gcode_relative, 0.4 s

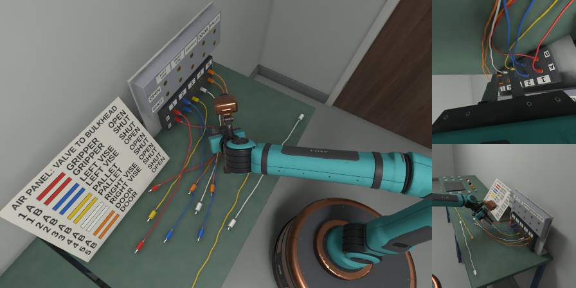R 715 120 119, 65 -43 -62, 56 83 2, 23. Camera 429 518 897, 29 -39 -87, -78 -62 2

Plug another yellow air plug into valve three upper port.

G91 G1 X-88.8 Y20.3 Z-18.5 A0.0 B0.2 C-24.9 S22.9
